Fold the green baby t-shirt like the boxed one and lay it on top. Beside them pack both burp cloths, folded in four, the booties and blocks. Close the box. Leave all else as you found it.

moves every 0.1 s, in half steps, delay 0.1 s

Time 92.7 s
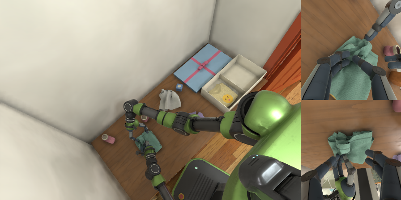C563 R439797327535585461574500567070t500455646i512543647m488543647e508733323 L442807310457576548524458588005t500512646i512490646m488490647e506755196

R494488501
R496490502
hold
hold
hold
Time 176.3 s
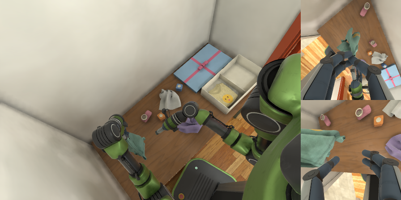C563 R478750320456590501575536556055t500463645i512535646m488535646e586710278 L437705307500600500494500600000t500502645i512495646m488499646e477705237

R462488441540500500500 L486500539502486501500
R460490440540498500500 L487500538502486501500
R457490440539498502500 L488498536502486501500
R456490439537498500500 L489498534500486500500
R456492445537498500500 L490498533500488500500
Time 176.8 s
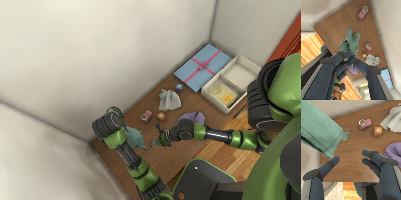C563 R470748308457586528575517564055t500463645i512535646m488535646e592710291 L434705316500600500483500599000t500502645i512495646m488499646e475703242

R458492449533500500500 L491498528500490500500
R466494459527500500500 L494498521502490501500
R474496471520500500500 L496498515
R486496482
hold
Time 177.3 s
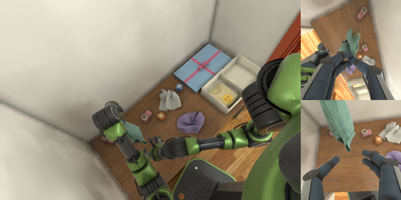C563 R461747299457578546575502566055t500463645i512535646m488535646e583713299 L432705322500600500475500597000t500502645i512495646m488499646e474700246

hold
hold
hold
hold
hold
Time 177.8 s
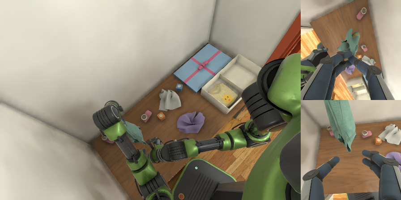C563 R460746298457577548575501566055t500463645i512535646m488535646e582713300 L432705322500600500475500597000t500502645i512495646m488499646e474700246

hold
hold
hold
hold
hold
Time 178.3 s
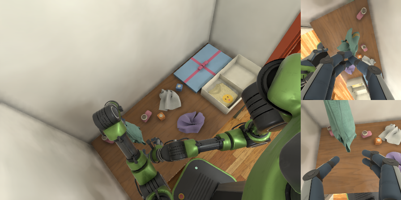C563 R460746298457577548575501566055t500463645i512535646m488535646e582713300 L432705322500600500475500597000t500502645i512495646m488499646e474700246

hold
hold
hold
hold
hold
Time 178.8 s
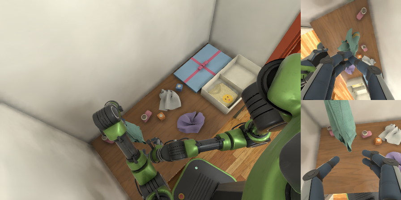C563 R460746298457577547575501566055t500463645i512535646m488535646e582713300 L432705322500600500475500597000t500502645i512495646m488499646e474700246

hold
hold
R495508504t500505500i500495500m500495500
R488518509t500504500i500497500m500497500
R480530517t500507499i500495499m500495499
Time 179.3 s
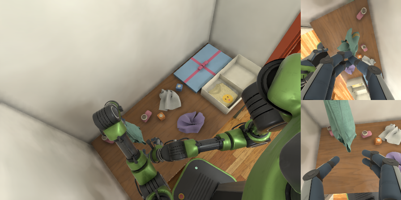C563 R460747298457577547575501566053t500464645i512534646m488534646e582713300 L432705322500600500475500597000t500502645i512495646m488499646e474700246

R473538522t500503500i500497500m500497500
R468542526502500501500t500505500i500495500m500496500
R468542526t500504501m500496501
R470542523i500496500m500496500
R473536522t500506498i500496499m500495499
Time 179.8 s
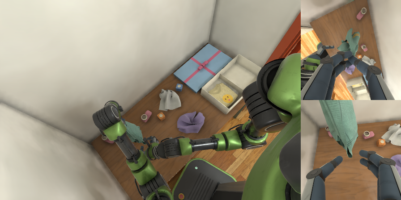C563 R454755303457577548575500566039t500472645i512528646m488528646e577714297 L432705322500600500475500597000t500502645i512495646m488499646e474700246

R480530517t500515495i500489497m500489497
R485522514t500499500i500499500m500499500
R491512506t500495502
hold
Ri500502501m500502501
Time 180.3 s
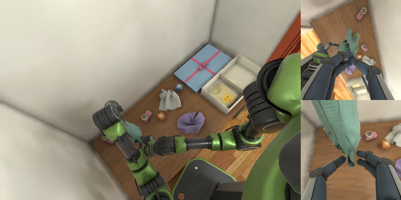C563 R449761307457576548575500566031t500476645i512523646m488524646e573714296 L432705322500600500475500597000t500502645i512495646m488499646e474700246

hold
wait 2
Rt500505500i500495500m500495500
hold
Rt500505500i500495500m500495500
Rt500505500i500495500m500495500
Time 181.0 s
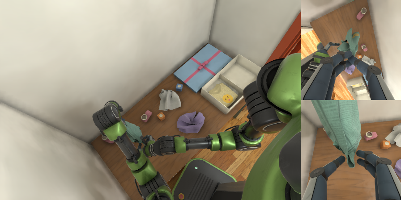C563 R449761307457576548575500566026t500478646i512521646m488521647e573714296 L432705322500600500475500597000t500502645i512495646m488499646e474700246

Rt500505500i500495500m500495500
Rt500505500i500495500m500495500
Rt500505500i500495500m500495500
Rt500505500i500495500m500495500
Rt500505500i500495500m500495500
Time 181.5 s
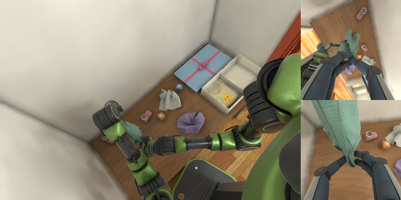C563 R449761307457576548575500566011t500486646i512514647m488514647e573714296 L432705322500600500475500597000t500502645i512495646m488499646e474700246

Rt500505500i500495500m500495500
Rt500505500i500495500m500495500
Rt500505500i500495500m500495500
Rt500506500i500495500m500494500
Rt500506500i500495500m500494500
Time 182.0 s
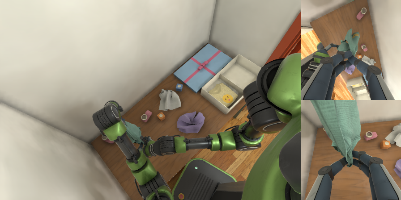C563 R449761307457576548575500566000t500492646i512508647m488508647e573714296 L432705322500600500475500597000t500502645i512495646m488499646e474700246

Rt500506499i500493499m500493499
Rt500504498i500496498m500496498
Rt500514493i500489495m500489495
Rt500522488i500483491m500482491
Rt500527484i500478489m500478489
hold
Rt500525485
hold
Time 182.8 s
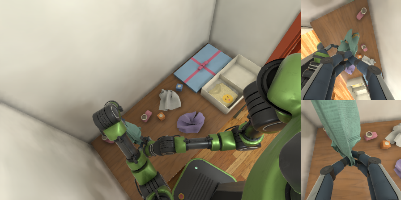C563 R449761307457576548575500566000t500495646i512506647m488505648e573714296 L432705322500600500475500597000t500502645i512495646m488499646e474700246

hold
hold
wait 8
R511488506495500496500 L496500485500502500500
R521476516492500491500 L490502470500506500500
R534458528485500486500 L483504450500512500500
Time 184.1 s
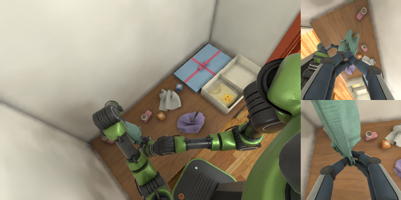C563 R450761307457577547575500566000t500495646i512506647m488505648e573714296 L432705322500600500475500597000t500502645i512495646m488499646e474700246

R543446532480500483500 L481506436500518500500
R549436534477500480500 L482508427500520500500
R549432532477502480500 L486510425500522500500
R550428527480504483500 L491512426500520500500
R548426523482506484500 L495514426498520499500
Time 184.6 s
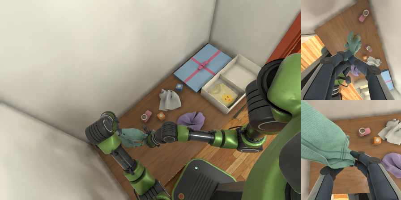C563 R459750314467587536575501566000t500495646i512506647m488505648e575714294 L428707309500600500487500599000t500502645i512495646m488499646e473704238

R548424519482506487500 L499516427498518499500
R548424513482506487500 L505518426499518502500
R546422505482506487500 L509520424500518503500
R544422495482508484500 L517520420500520503500
R542426487484508485500 L524520418505520504500
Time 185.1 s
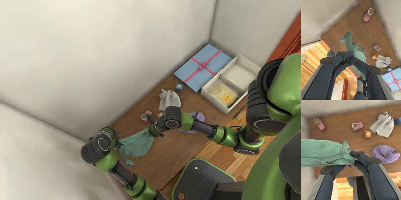C563 R469734317477594524578503563000t500495646i512506647m488505647e572714293 L427711294499600500501500600000t500502645i512495646m488499646e476708228

R539430482484506485500 L531520418507518508500
R536440475487504488500 L533518422508516509500
R532448474488504489500 L534516431507514508500
R528460476490504490500 L531512446505510506500
R520470483492502494500 L524510461504508505500
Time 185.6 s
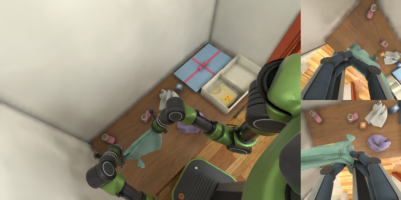C563 R477720313487598514580502560000t500495646i512506648m488504647e566715294 L433715277495600505514495599000t500501645i512496646m488499646e487713215

R513482490495502496500 L515506476
hold
hold
hold
hold
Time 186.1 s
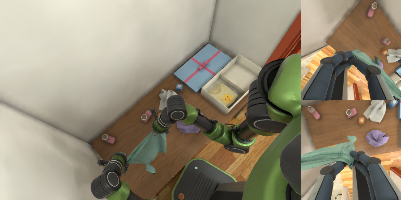C563 R480716311491599510581502558000t500495646i512506648m488504647e564715295 L436716272493599507518494598000t500502645i512496646m488499646e492714210

hold
hold
hold
hold
hold
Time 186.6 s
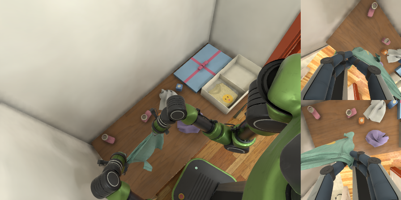C563 R480716311491599511581502558000t500495646i512506648m488504647e564715295 L436716272493599507518494598000t500502645i512496646m488499646e492714210

hold
hold
hold
hold
hold
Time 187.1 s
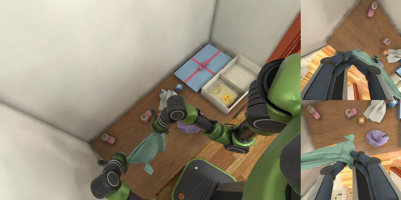C563 R480717311491599510581502558000t500495646i512506648m488504647e564715295 L436716272493599507518494598000t500502645i512496646m488499646e492714210

hold
hold
hold
hold
hold
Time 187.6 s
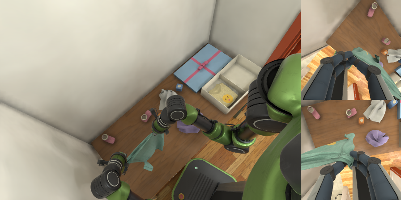C563 R480717311491599510581502558000t500495646i512506648m488504647e564715295 L436716272493599507518494598000t500502645i512496646m488499646e492714210

hold
hold
hold
hold
hold
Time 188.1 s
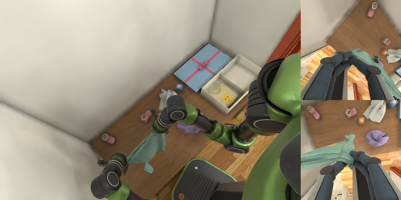C563 R480717311491599510581502558000t500495646i512506648m488504647e564715295 L436716272493599507518494598000t500502645i512496646m488499646e492714210

hold
hold
hold
hold
hold
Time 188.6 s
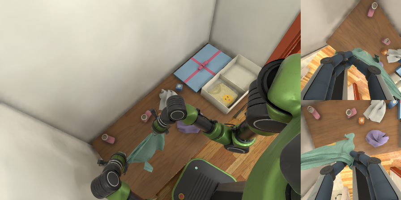C563 R480717311491599510581502558000t500495646i512506648m488504647e564715295 L436716272493599507518494598000t500502645i512496646m488499646e492714210

hold
hold
hold
hold
hold
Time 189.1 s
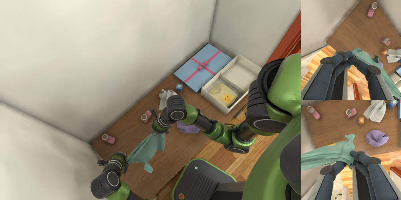C563 R480717311491599510581502558000t500495646i512506648m488504647e564715295 L436716272493599507518494598000t500502645i512496646m488499646e492714210

hold
hold
hold
hold
hold
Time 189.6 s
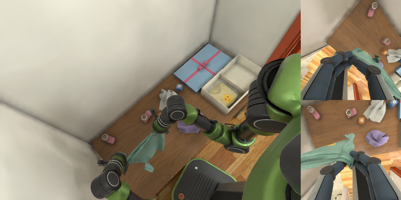C563 R480717311491599510581502558000t500495646i512506648m488504647e564715295 L436716272493599507518494598000t500502645i512496646m488499646e492714210

hold
hold
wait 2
R494508508497500498500 L494508508498502499500
R484518518492500494500 L484518518496502495500
R472534531488500489500 L472534531492504491500
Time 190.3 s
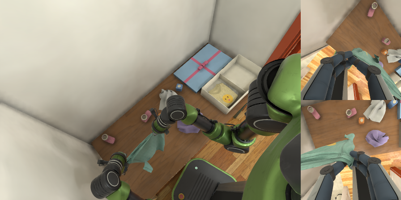C563 R479717311491599510581502558000t500495646i512506648m488504647e564715295 L436717272493600507518494598000t500502645i512496646m488499646e492714210

R463544542485500486500 L463544540488506489500
R461552546487500488500 L460552543489506492500
R462554544489500492500 L462556541492504494500
R464556541 L466558539
R467558538 L468558539500502500500
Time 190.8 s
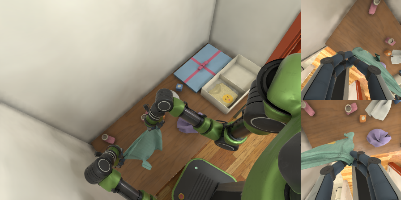C563 R472726319500600501581500558000t500495646i512506648m488504647e555715299 L428726280500600500521500598000t500501645i512496646m488499646e484713217

R468560536 L470560537502504501500
R470562537 L468562536
R468564539 L466564535
R467564538 L466564535500502500500
R468564536 L468564536
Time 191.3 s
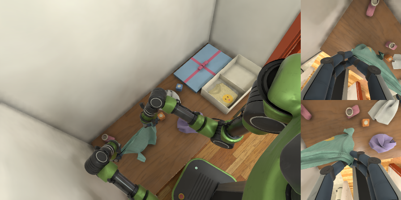C563 R465740328500600499581500558000t500495646i512506648m488504647e551714301 L421740289500600500523500597000t500501645i512496646m488499646e480711220

R469564534 L469564534502504501500
R469562534 L469562534
R471562536 L469562534500504503500
R468562536 L468562536
R468564536 L468564536
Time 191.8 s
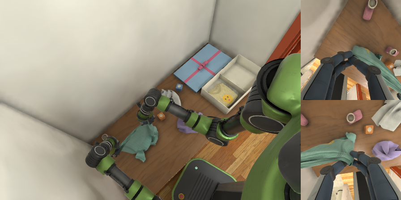C563 R457754336500600499581500558000t500495646i512506648m488504647e546713304 L414754297500600500525500597000t500501645i512496646m488499646e475709225

R468564536 L469564534500502500500
R469564534 L470564533502504501500
R472566534 L472566531
R474568531 L473568530
R477570528 L474568528
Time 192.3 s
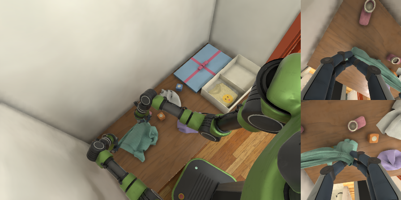C563 R450768344500600499581500558000t500495646i512506648m488504647e539711309 L407768305500600499527501596000t500501645i512496646m488499646e468704232

R478570526 L476570525
R480566523 L480566523500502500500
R483560520 L483562520
R486548515 L486548515
R493536510 L491536508
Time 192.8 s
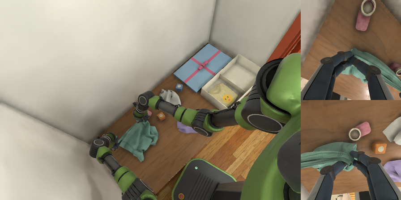C563 R445783349500600499581500558000t500495646i512506648m488504647e531708315 L401783311500600499528501596000t500501645i512496646m488499646e457695241

R496520505 L498520503
hold
hold
hold
hold
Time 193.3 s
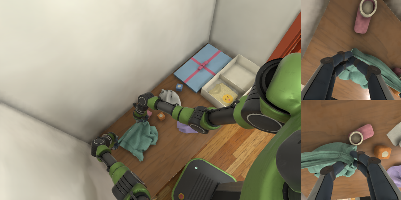C563 R444788351500600500581500558000t500495646i512506648m488504647e528706317 L400789312500600499528501596000t500501645i512496646m488499646e451688247

hold
L502496497
L504494495
hold
hold
hold
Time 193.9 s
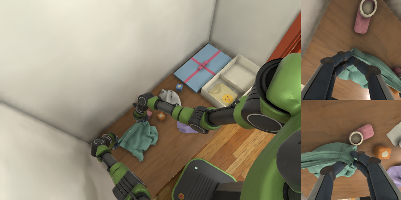C563 R444788351500600500581500558000t500495646i512506648m488504647e528706317 L400788312500600499528501596000t500501645i512496646m488499646e452689246

hold
hold
R500478500 L501476498
R498452499 L501452498
R500422497 L503420500
R498400496 L504398498
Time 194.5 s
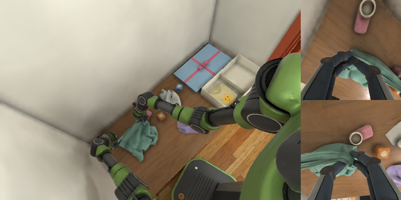C563 R443785351500600500581500558000t500495646i512506648m488504647e529707316 L400785312500600499528500596000t500501645i512496646m488499646e454692244

R499388494 L504386498
R500384497 L502384497
R500382497 L501384498
R500382497 L501382498
R502382494 L504382495
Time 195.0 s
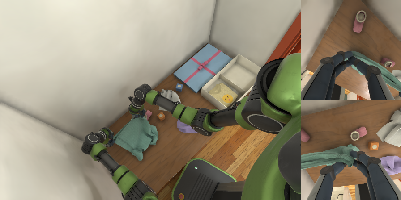C563 R443763351499600500581501558000t500495646i512506648m488504647e531708315 L400762312500600500528500596000t500501644i512496646m488499646e460698239

R503384492 L505384494
R506390492 L506390492
R506400492 L508400493
R506420492 L508420493
R505440494 L506440495
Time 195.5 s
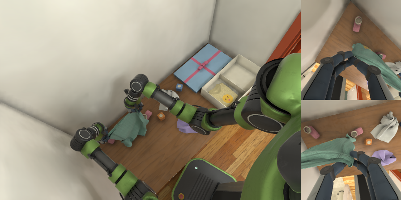C563 R443739349499600500581501558000t500495646i512506648m488504647e529707316 L401738311500600500528500596000t500501644i512496646m488499646e460698238

R504464495 L504464495
hold
hold
hold
R503498500
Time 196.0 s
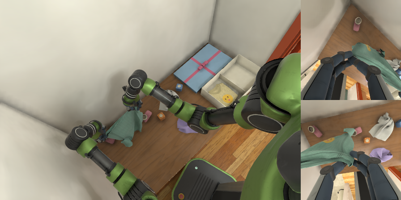C563 R444731349500600500581500558000t500495646i512506648m488504647e527706317 L401731311500600499528501596000t500501644i512496646m488499646e460698239

hold
hold
hold
hold
L500500500
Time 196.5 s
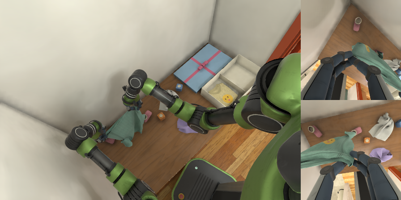C563 R444731349500600500581500558000t500495646i512506648m488504647e527706317 L401731311500600499528501596000t500501644i512496646m488499646e460697239

hold
hold
L503498500
hold
hold
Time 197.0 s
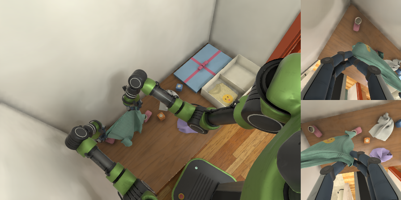C563 R444731349500600500581500558000t500495646i512506648m488504647e527706317 L401731311500600499528501596000t500501644i512496646m488499646e459697239

L502498497
hold
hold
hold
hold
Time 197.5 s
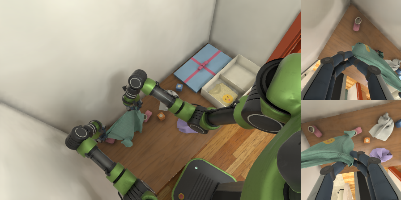C563 R444731349500600500581500558000t500495646i512506648m488504647e527706317 L401731311500600499528501596000t500501644i512496646m488499646e460697239

hold
hold
hold
hold
hold
